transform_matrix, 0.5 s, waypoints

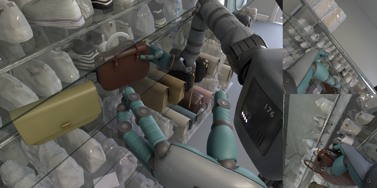R 331 -485 388, 87 43 26, 42 -90 9, 42, tips 14 19 124, 20 76 126, 4 77 126, -13 78 122, -28 102 104. L 329 101 675, -3 -100 6, -99 3 -10, 96, tips 15 12 123, 21 -106 124, 4 -106 125, -13 -107 122, -28 -104 102. Camera 386 299 866, -6 -74 -66, -99 10 -3
right matrix: -0.277 0.417 0.866 0.331 -0.027 -0.904 0.427 -0.485 0.961 0.095 0.261 0.388; gripper: 0.042; thumb: 0.014 0.019 0.124; index: 0.020 0.076 0.126; middle: 0.004 0.077 0.126; ring: -0.013 0.078 0.122; little: -0.028 0.102 0.104
left matrix: -0.096 -0.995 -0.033 0.329 0.066 0.026 -0.997 0.101 0.993 -0.098 0.063 0.675; gripper: 0.096; thumb: 0.015 0.012 0.123; index: 0.021 -0.106 0.124; middle: 0.004 -0.106 0.125; ring: -0.013 -0.107 0.122; little: -0.028 -0.104 0.102

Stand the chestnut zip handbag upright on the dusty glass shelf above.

right matrix: -0.240 0.421 0.875 0.336 -0.014 -0.902 0.431 -0.483 0.971 0.091 0.222 0.381; gripper: 0.027; thumb: 0.019 0.055 0.112; index: 0.020 0.055 0.121; middle: 0.004 0.068 0.124; ring: -0.013 0.074 0.122; little: -0.029 0.102 0.104
left matrix: -0.097 -0.995 -0.033 0.329 0.067 0.026 -0.997 0.101 0.993 -0.099 0.064 0.674
